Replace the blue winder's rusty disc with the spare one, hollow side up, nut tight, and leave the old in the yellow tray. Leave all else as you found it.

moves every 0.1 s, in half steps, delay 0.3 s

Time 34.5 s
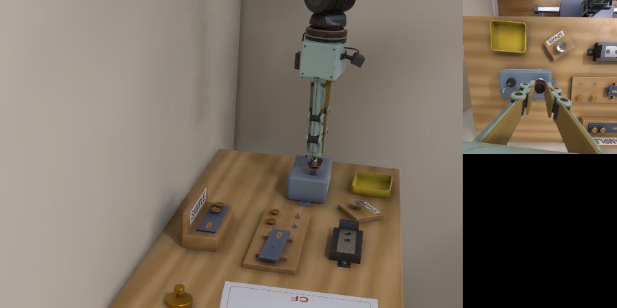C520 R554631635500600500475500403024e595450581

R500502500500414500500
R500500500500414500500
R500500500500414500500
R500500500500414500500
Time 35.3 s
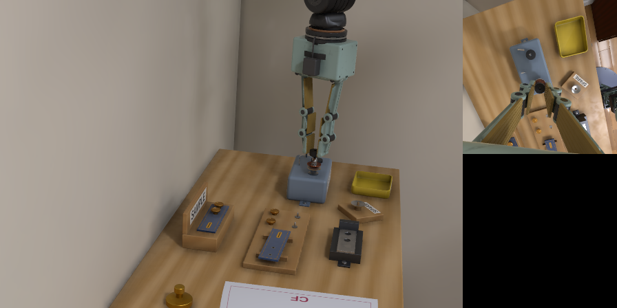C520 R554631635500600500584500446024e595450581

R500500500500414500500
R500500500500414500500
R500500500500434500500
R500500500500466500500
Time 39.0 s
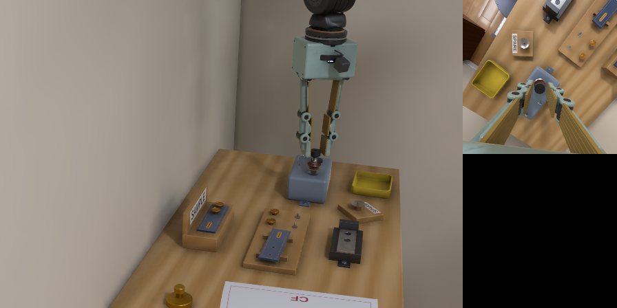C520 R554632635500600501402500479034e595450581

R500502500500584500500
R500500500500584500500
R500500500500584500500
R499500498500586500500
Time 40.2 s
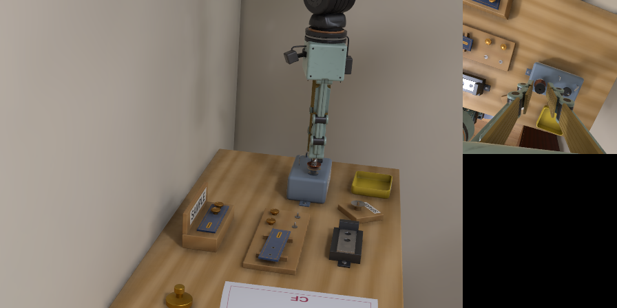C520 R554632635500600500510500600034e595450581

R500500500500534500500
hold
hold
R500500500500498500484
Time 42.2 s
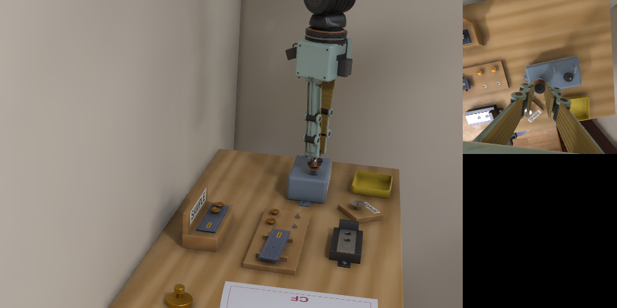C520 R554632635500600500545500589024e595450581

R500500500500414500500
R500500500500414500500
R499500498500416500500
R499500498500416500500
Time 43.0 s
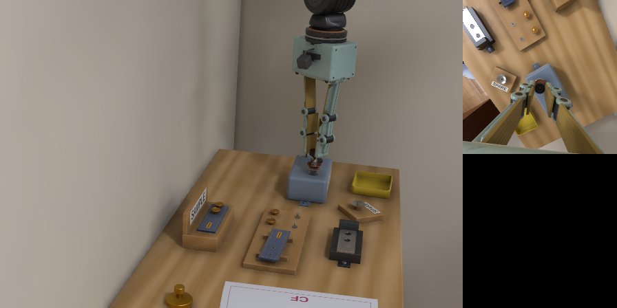C520 R554632635500600500430500571024e595450581

R499500498500416500500
R499500498500416500500
R499500498500416500500
R500500500500416500500
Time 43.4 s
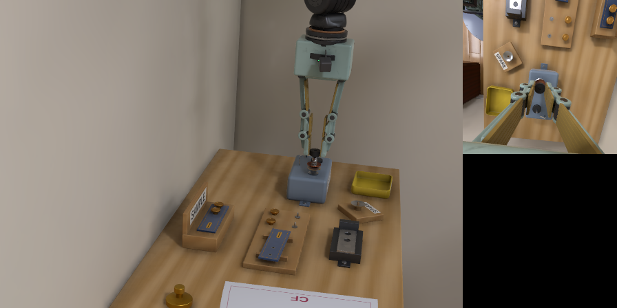C520 R554632635500600500401500516024e595450581

R500500500500416500500
R500500500500414500500
R499500498500414500500
R500500500500414500500
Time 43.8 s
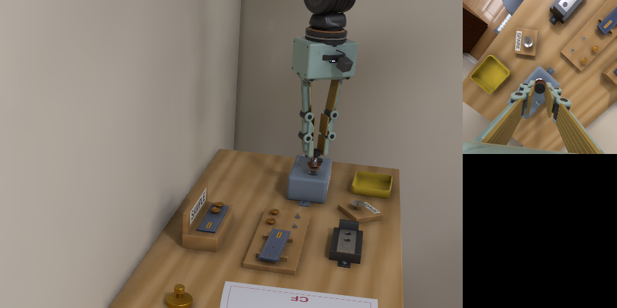C520 R554632635500600500410500456024e595450581

R500500500500416500500
R500500500500416500500
R500500500500416500500
R500500500500416500500
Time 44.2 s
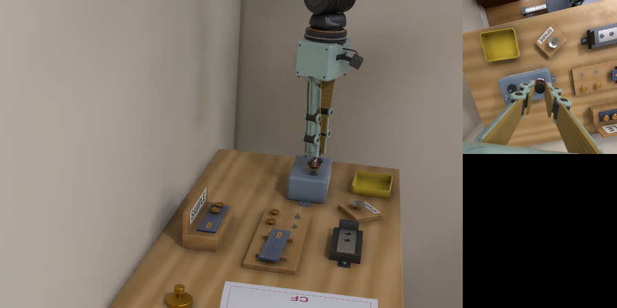C520 R554632635500600500454500411024e595450581

R500500500500414500500
R500500500501414502500
R500500500501414502500
R500500500500416500500
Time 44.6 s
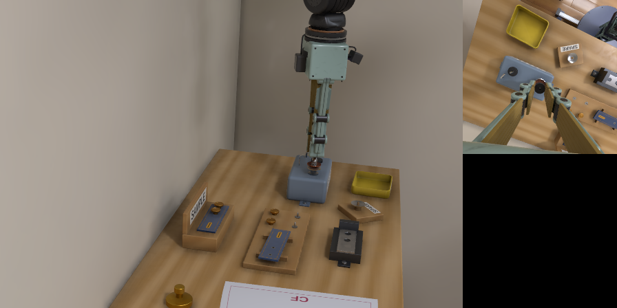C520 R554632635500600500514500401024e595450582

R500500500502416499500
R500500500501416502500
R500500500500416500500
R500500500500414500500
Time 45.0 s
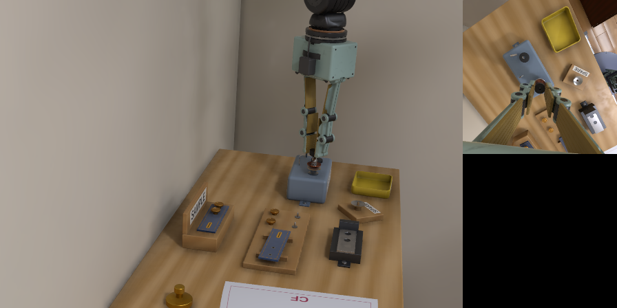C520 R554632635500600499570500428024e595450582

R500500500500414500500
R500500500500414500500
R500500500500416500500
R500500500500434500500
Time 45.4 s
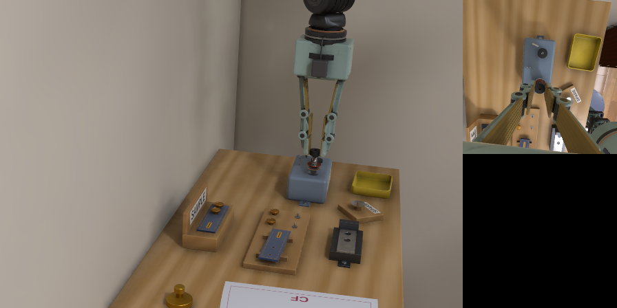C520 R554632635500600500598500482024e595450581

R500500500500466500500
hold
hold
R500500500500500500510
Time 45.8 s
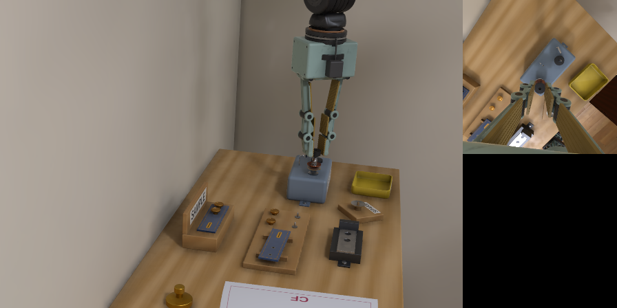C520 R554632635500600500592500539024e595450581

hold
hold
hold
R500500500500506500500
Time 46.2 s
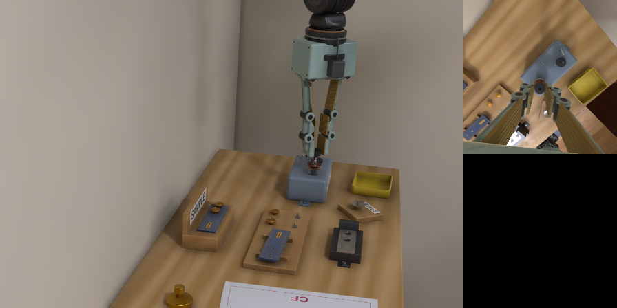C520 R554632635500600500590500543024e595450581

R500500500500536500500
R500500500500568500500
R500500500500582500500
R500500500500584500500
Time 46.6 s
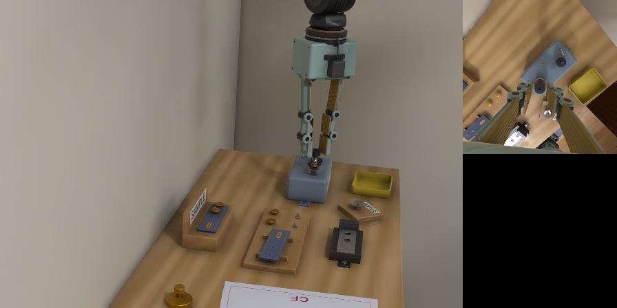C520 R554632635500600500591500541034e595450581

R500500500500586500500
R500500500500586500500
R500500500500586500500
R500500500500584500500
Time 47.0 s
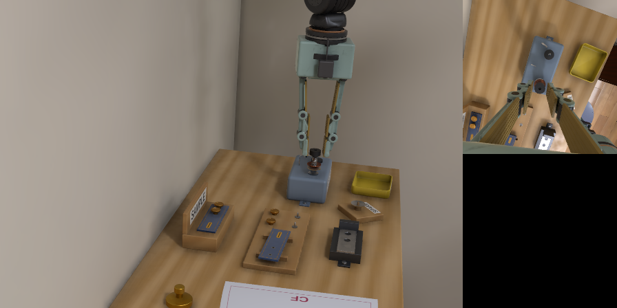C520 R554632635500600500599500488034e595450581

R500498500500584500500
R500500500500584500500
R500500500500586500500
R500500500500586500500
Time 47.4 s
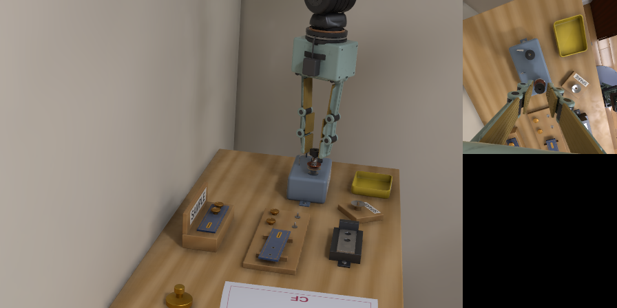C520 R554632635500600500573500432034e595450581

R500500500500584500500
R500500500500584500500
R500500500500586500500
R500500500500586500500
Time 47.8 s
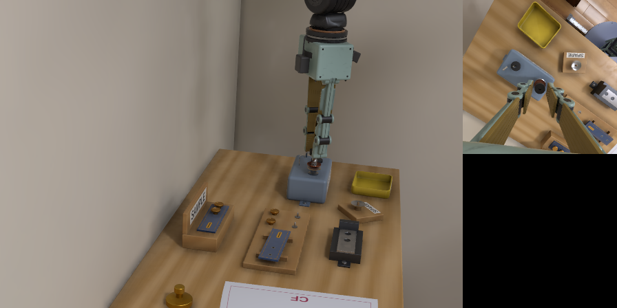C520 R554631635500600500520500402034e595450581

R500500500500584500500
R498500501500584500500
R500500500500584500500
R500500500498584501500
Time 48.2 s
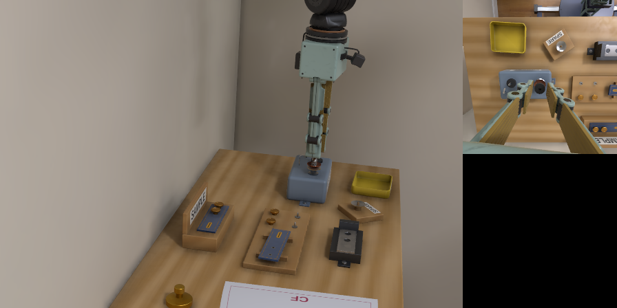C520 R554631635500600500458500409034e595450581

R500500500498586501500
R500500500500586500500
R499500498500584500500
R499500498500584500500
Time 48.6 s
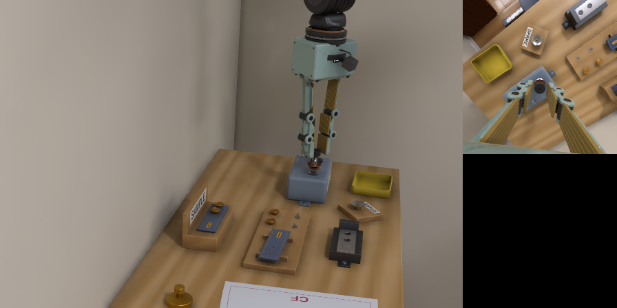C520 R554632635500600500413500450034e595450581

R500500500500584500500
R500500500500586500500
R500500500500586500500
R500500500500584500500
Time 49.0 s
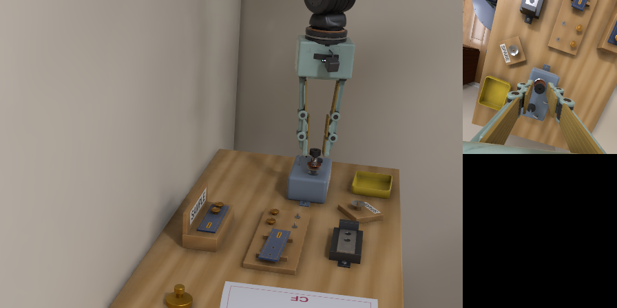C520 R554631635500600500401500510034e595450581

R500500500500584500500
R500500500500586500500
R500500500500586500500
R500500500500584500500
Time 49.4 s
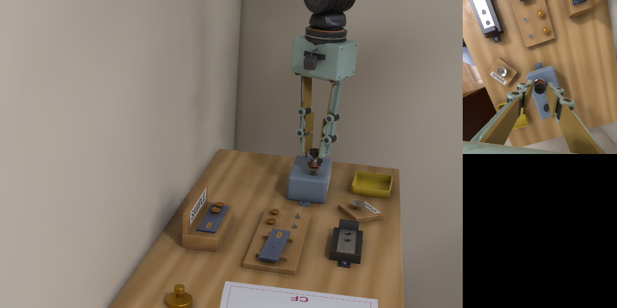C520 R554631635500600500425500567034e595450581

R500500500500584500500
R500500500500586500500
R500500500500584500500
R500500500500584500500
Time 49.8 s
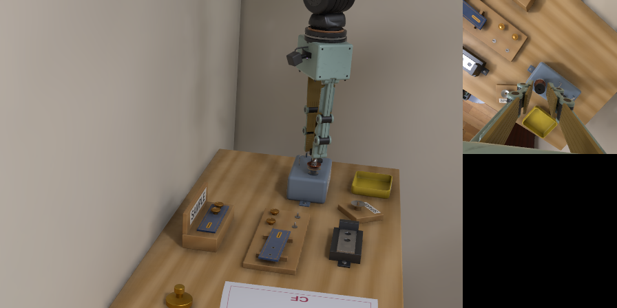C520 R554631635500600500479500598034e594450581

R500500500500586500500
R500500500500566500500
R500500500500534500500
hold
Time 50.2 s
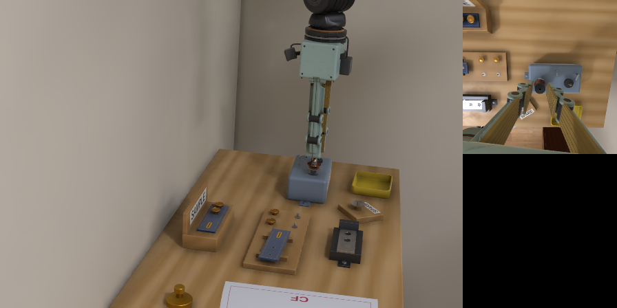C520 R554631635500600500540500592034e595450581

hold
R500500500500498500484
hold
hold
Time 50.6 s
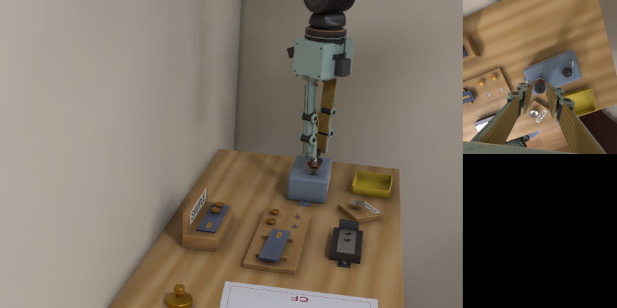C520 R554631635500600500566500575034e595450581

hold
hold
hold
R500500500500500500490
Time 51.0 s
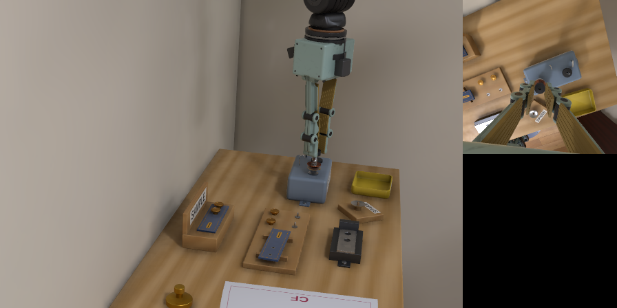C520 R554631635500600500566500576025e595450581

hold
hold
hold
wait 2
R500500500500466500500
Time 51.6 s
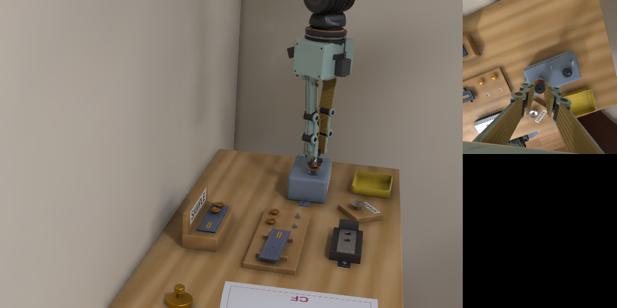C520 R554631635500600500565500576024e595450581

R500500500500430500500
R500500500500416500500
R500500500500416500500
R500500500500414500500
R500500500500414500500
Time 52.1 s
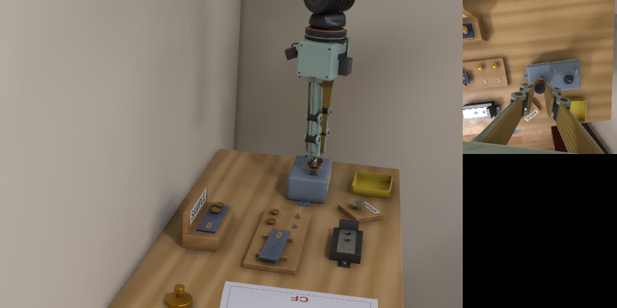C520 R554631635500600500538500592024e595450581

R500500500500416500500
R500500500500416500500
R500500500500414500500
R500500500500414500500
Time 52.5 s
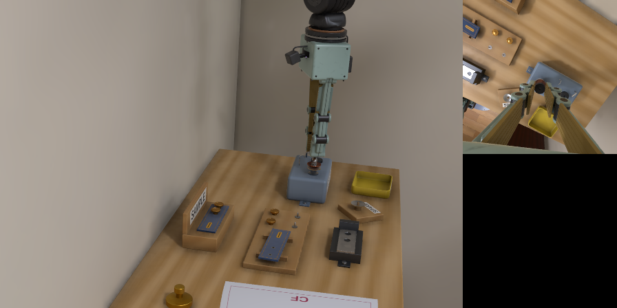C520 R554631635500600500477500597024e595450581

R500500500500416500500
R500500500500416500500
R500500500500416500500
R500500500499414498500
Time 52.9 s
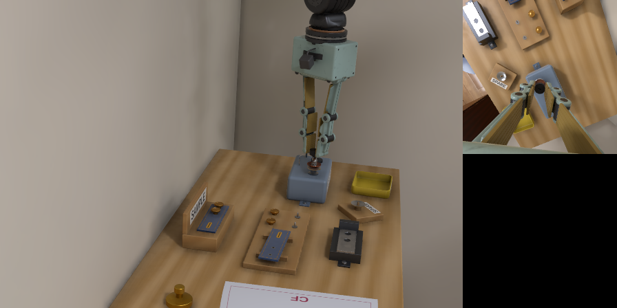C520 R554631635500600500424500565024e595450581

R500500500500414500500
R500500500500414500500
R500500500500416500500
R500500500502416499500
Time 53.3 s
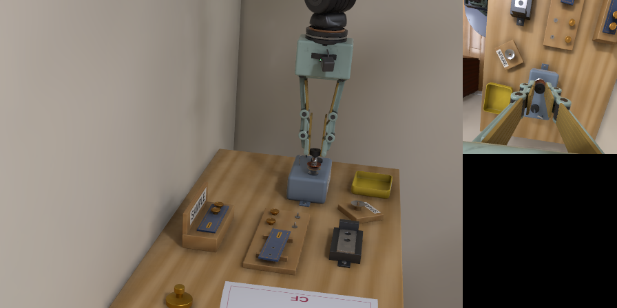C520 R554631635500600500400500508024e595450581

R500500500502416499500
R500500500502414499500
R500500500500414500500
R500500500500414500500
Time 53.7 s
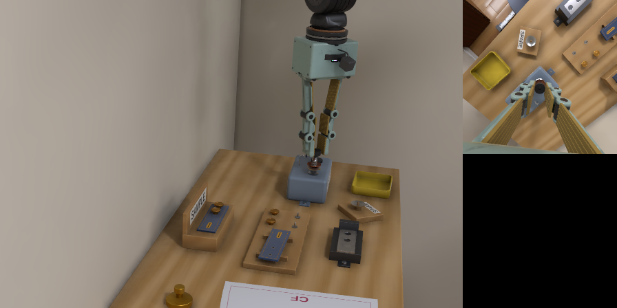C520 R554631635500600500414500449024e595450581

R500500500500416500500
R500500500500416500500
R500500500502416499500
R500500500502414499500
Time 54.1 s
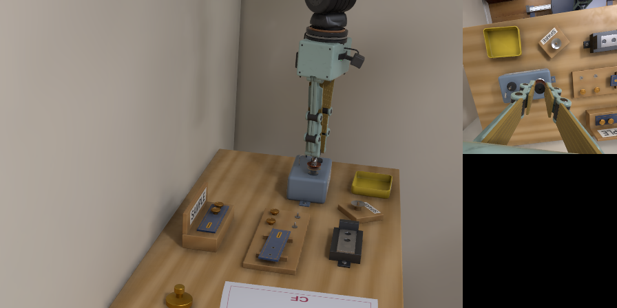C520 R554631635500600500461500408024e595450581

R500500500500414500500
R500500500500416500500
R500500500500416500500
R499500498500416500500
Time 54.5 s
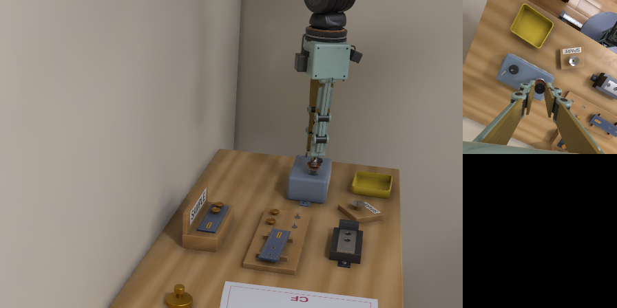C520 R554631635500600500522500402024e595450581

R500498500500416500500
R500498500500414500500
R500498500500414500500
R500498500500414500500
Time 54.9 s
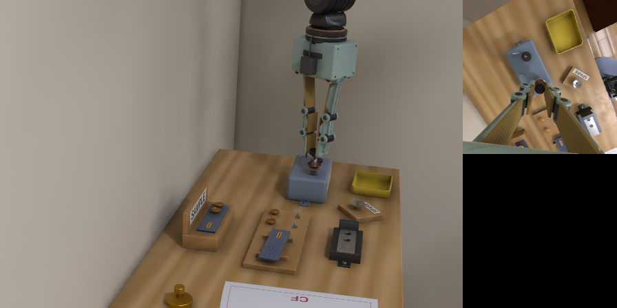C520 R554631635500600500575500433024e595450581

R499500498500416500500
R500500500500416500500
R500500500500416500500
R500498500500434500500
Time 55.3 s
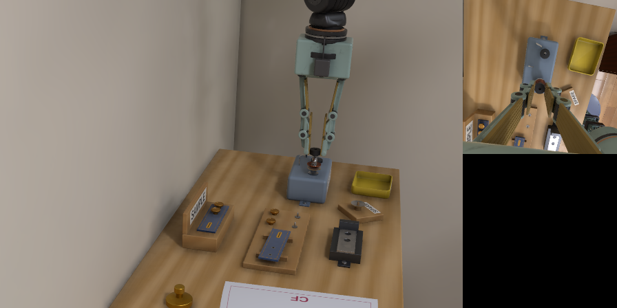C520 R554631635500600500600500490024e595450581

R500496500500466500500
R500494500
hold
hold
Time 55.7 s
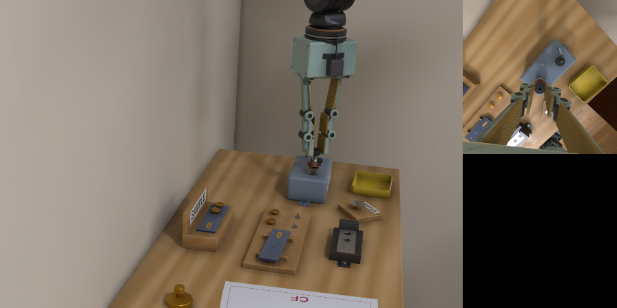C520 R554631635500600500591500541024e595450581

hold
R500482500
R496470501500502500500
R478476505500508500500
R455502511500516500500
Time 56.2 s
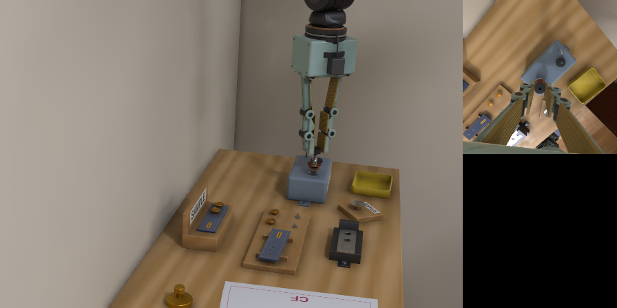C520 R554630635500600500591500542024e595449581

R430530516499524498500
R417548519500528500500
R411562521501530502500
R416570520503532503500
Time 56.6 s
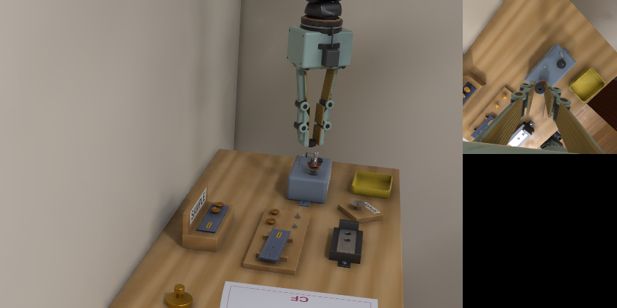C520 R550626636500600500593500537024e594449579

R424578518504532505500
R437580515502530506500
R461568509502522506500
R483550504502514506500
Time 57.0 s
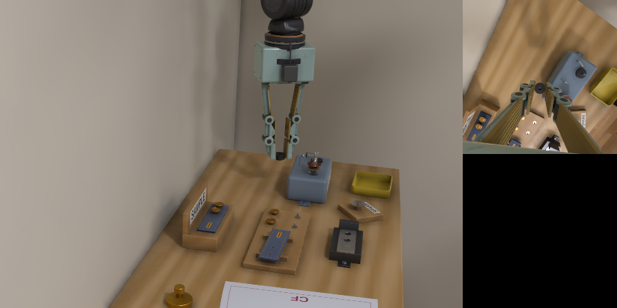C520 R532638640502600499599498516024e579461587

R497526500
R500508500503502503500
hold
hold
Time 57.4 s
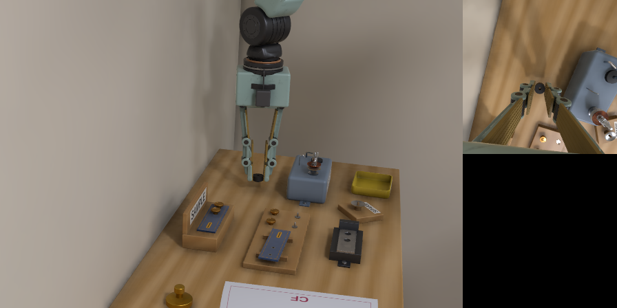C520 R523652642501600499600499499024e569472593

R501510502
R501516502
R500520500
R500516500
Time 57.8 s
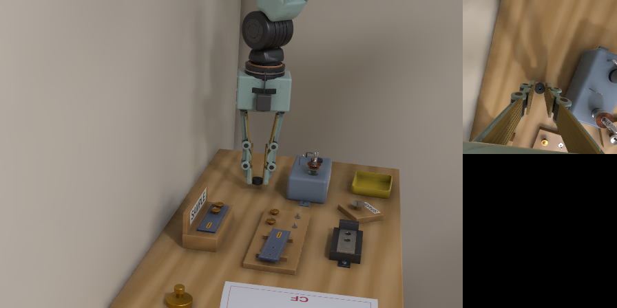C520 R523653642500600500600500498024e569472593

R500512500
R500506500500500500512
hold
hold
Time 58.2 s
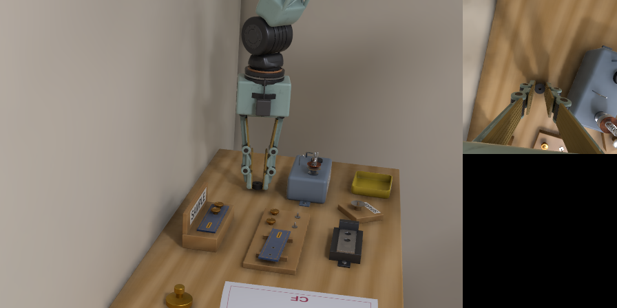C520 R523657642500600500600500498024e568474594

hold
hold
hold
R500482500503500500500
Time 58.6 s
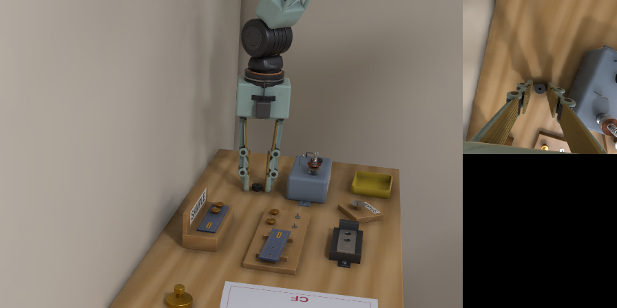C520 R523658642500600500600500498036e568475595

R504462499507500499492
R512446495517500499500
R519444492524500498500
R523448487527500498500
R523456487527500498500
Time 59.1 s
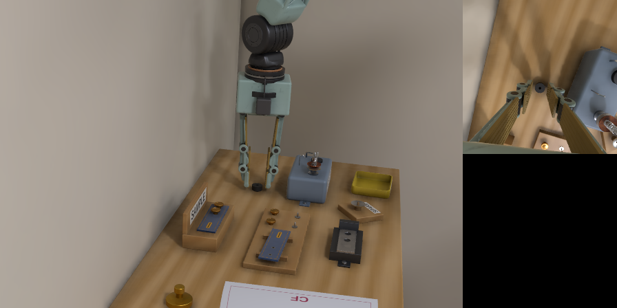C520 R523654642500600502600500498036e569472592

R521466488524500498500
R521468488520500496500
R521472488519500498500
R521474488519500498500
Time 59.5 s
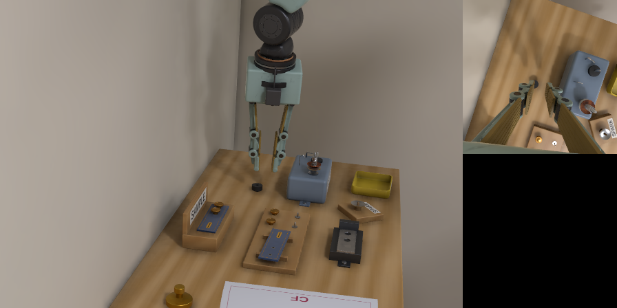C520 R528643640499598520600501498028e573460580

R525474487519500498500
R527474488519502498500
R527476488519502498500
R530476486522500498500
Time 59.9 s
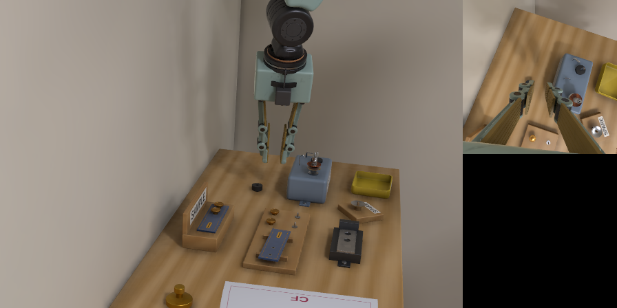C520 R532637638500594534600501498028e576454572

R536472484524500498500
R542472478529502497500
R549474478532502497500
R555484478534502498500
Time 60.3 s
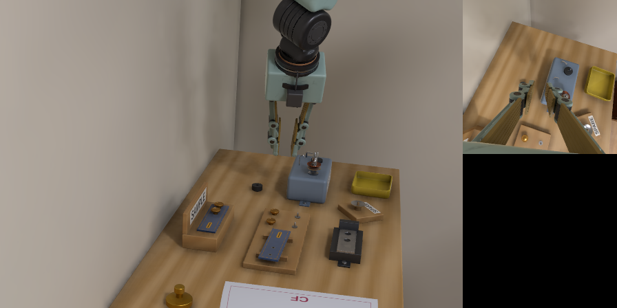C520 R538632635500589547600501498028e577450565

R559498480534502498500
R542516488529502497500
R523524497520502496500
R509522505512502495500
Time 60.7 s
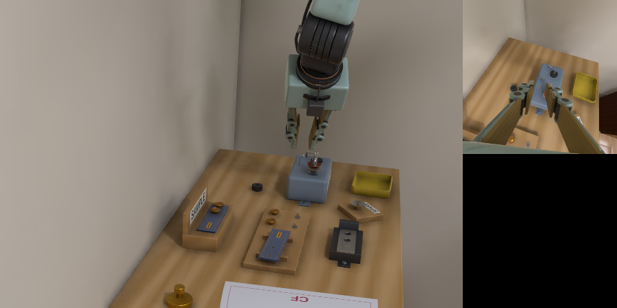C520 R548626630500577564600501498028e575448557

R504514505
hold
hold
R500502500
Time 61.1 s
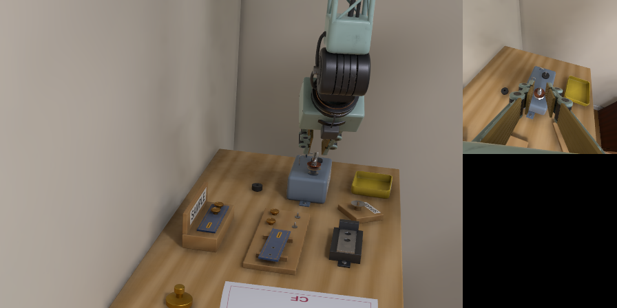C520 R554630629500566575600501499028e564456559

R501512507
R501522517
R502528522
R501526517
